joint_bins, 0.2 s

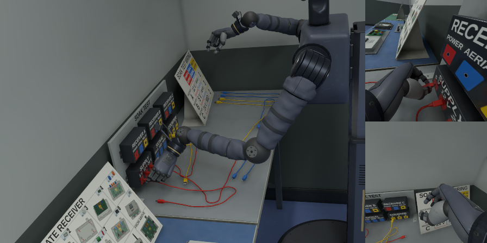R joints 35 74 -19 128 54 -59 83, 534 -276 385, 41 52 -75, 89 -40 21, 13, tips 15 27 124, 15 66 126, 6 44 74, -10 40 66, -21 39 60. L joints 31 13 -25 70 -27 -77 131, 681 319 62, 67 5 -74, 8 -100 1, 0, tips 16 -38 125, 16 -58 126, 7 -45 63, -10 -43 56, -22 -42 51. Torso joints 758. Base. Camera -4 1568 953, 34 -84 -43, -94 -30 -15

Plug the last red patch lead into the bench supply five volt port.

129 127 128 128 128 127 128 35 128 128 128 128 128 128 128 128 128 128 128 128 128 128 128 134 121 129 117 122 121 136 0 128 127 127 128 129 128 128 128 128 128 128 128 128 128 128 128 128 128 128
